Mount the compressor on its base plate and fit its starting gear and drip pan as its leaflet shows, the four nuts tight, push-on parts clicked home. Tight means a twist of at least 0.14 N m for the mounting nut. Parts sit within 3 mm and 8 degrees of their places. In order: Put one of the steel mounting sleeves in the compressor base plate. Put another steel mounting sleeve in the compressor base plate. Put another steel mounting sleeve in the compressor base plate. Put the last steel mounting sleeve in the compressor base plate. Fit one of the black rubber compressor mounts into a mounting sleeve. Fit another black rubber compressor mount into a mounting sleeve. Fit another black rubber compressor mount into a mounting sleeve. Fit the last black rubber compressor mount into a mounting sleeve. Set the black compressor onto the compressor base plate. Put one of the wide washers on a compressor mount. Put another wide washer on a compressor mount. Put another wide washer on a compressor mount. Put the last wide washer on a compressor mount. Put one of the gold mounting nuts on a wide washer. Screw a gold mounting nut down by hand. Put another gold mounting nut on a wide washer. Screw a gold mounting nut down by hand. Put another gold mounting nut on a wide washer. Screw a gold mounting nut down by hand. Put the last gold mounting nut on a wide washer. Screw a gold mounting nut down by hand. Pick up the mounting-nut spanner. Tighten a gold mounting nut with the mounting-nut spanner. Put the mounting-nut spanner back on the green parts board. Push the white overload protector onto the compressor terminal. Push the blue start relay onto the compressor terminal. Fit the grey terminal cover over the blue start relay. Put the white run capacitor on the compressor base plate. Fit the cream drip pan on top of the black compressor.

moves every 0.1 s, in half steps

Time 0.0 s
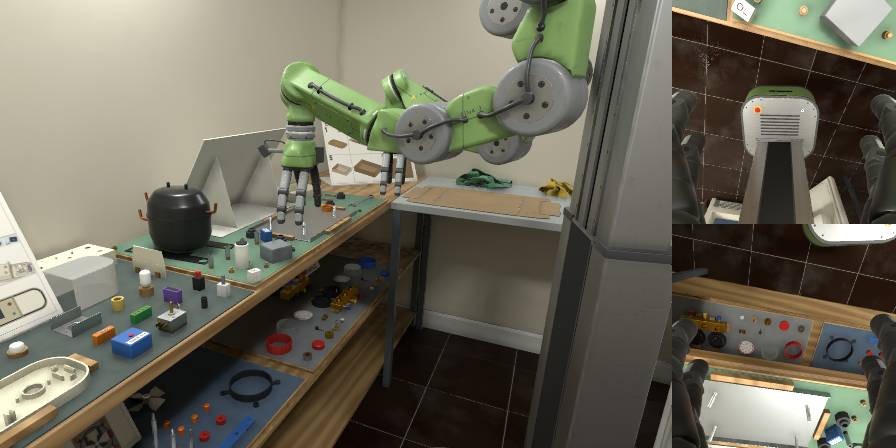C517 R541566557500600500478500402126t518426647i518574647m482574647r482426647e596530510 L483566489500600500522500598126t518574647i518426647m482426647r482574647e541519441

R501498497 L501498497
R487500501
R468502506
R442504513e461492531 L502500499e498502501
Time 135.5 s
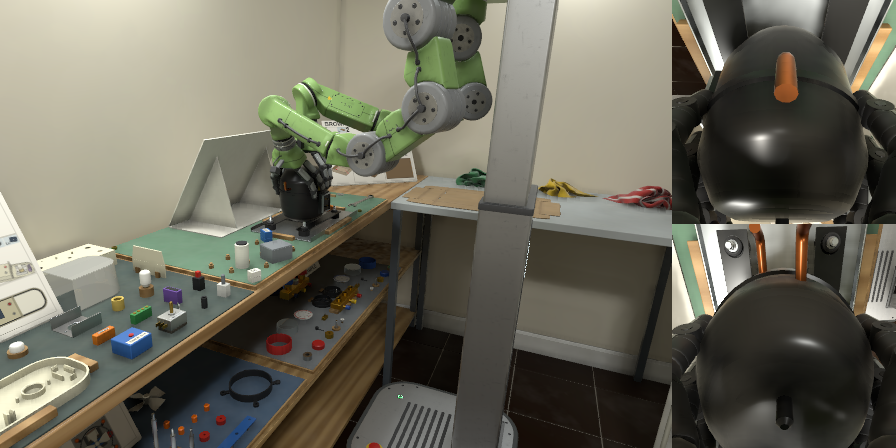C517 R481572592500600500591500458103t521441649i518560648m482570646r482430646e555527587 L474575579520588542409500542102t521558649i518440649m482430647r482569647e522538509

R496486482 L512468517
R496478482 L512460517
R498470481 L514454516
R501470478 L517452514
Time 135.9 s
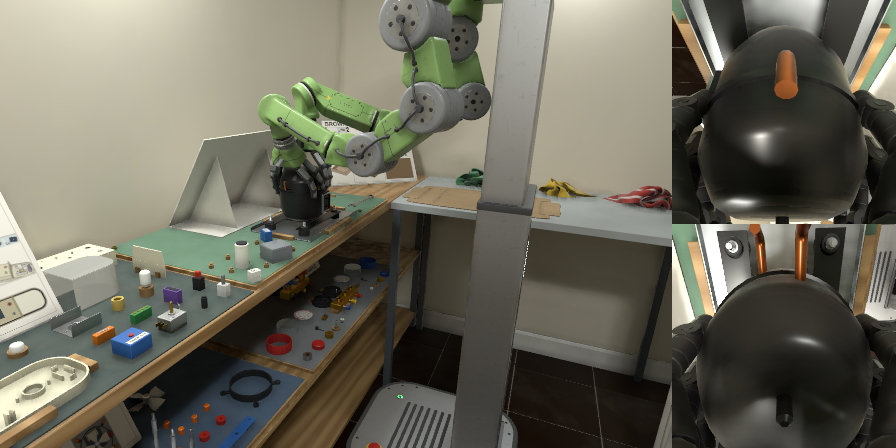C517 R481572592501600500591499458103t521441649i518559648m482570646r482430646e556527587 L474574579520589541409500542102t521558649i518440649m482430647r482569647e523538508

R505472478 L521454512
R503474483 L519458518
R498476490 L513460525
R488478488 L504462523
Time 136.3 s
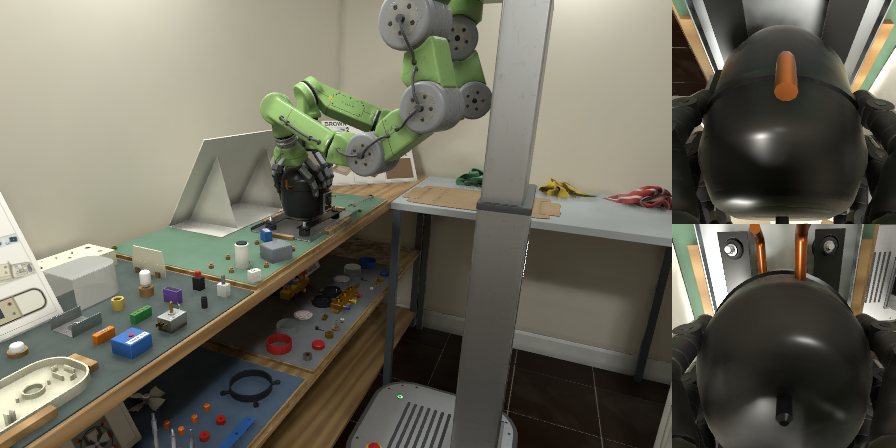C517 R482571593501600499591499458102t521441649i518560648m482570646r482430646e557526587 L475574580520589541409500542102t521558649i518440649m482431647r482569647e524537508

R480478480 L497462517
R483478472 L499462507
R493478466 L510462502
R504478470 L520460506
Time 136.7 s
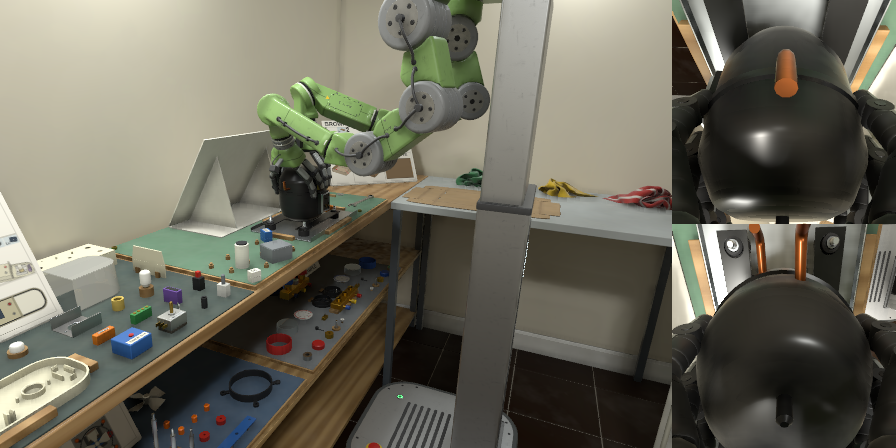C517 R480572592501600500591499458103t521441649i518559648m482570646r482430646e556526587 L474574579520589541409501542101t521558649i518441649m482431648r482569647e523537508

R510476478 L525460513
R505478487 L521460521
R496478491 L510462528
R486478489 L503462525
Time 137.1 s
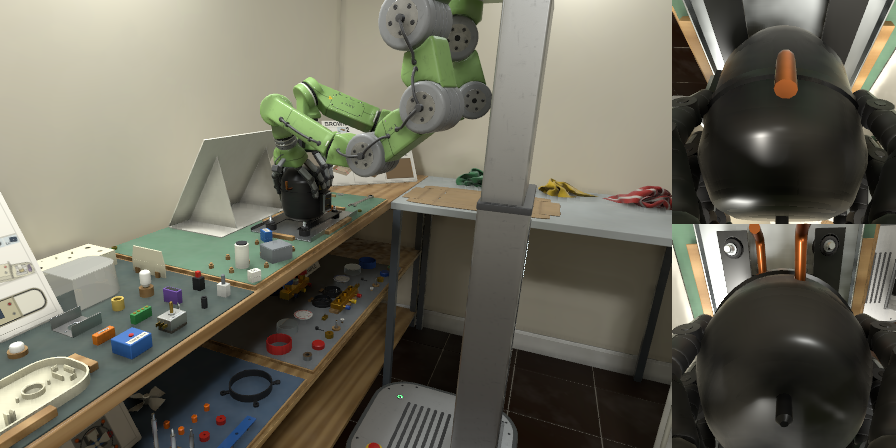C517 R481572593501600500591499458103t521441649i518559648m482570646r482430646e557527587 L475574580520589541409500542102t521558649i518440649m482430647r482569647e524538508

R481478482 L497462517
R486480473 L501462508
R494480468 L510462502
R502480471 L518464505
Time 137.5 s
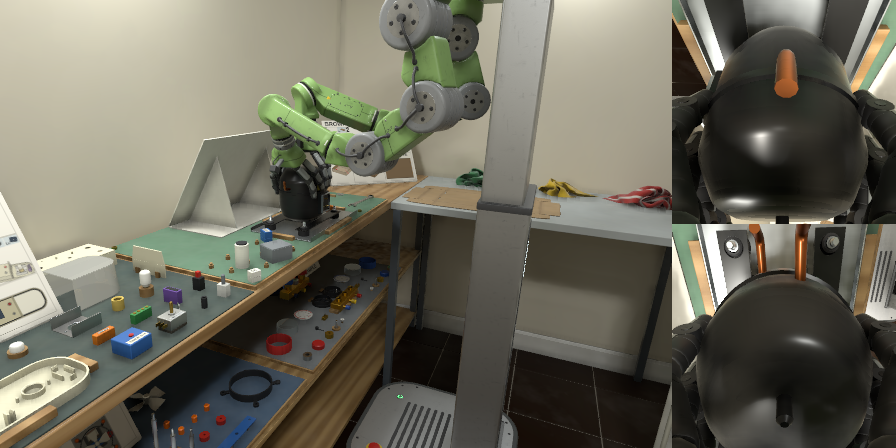C517 R480572592501600500591499458103t521441649i518559648m482570646r482429646e556527587 L474574579520589541409500542101t521558649i518441649m482431648r482569647e523537508

R507480477 L524464513
R504482485 L521464521
R499482492 L512464527
R490482492 L505466526
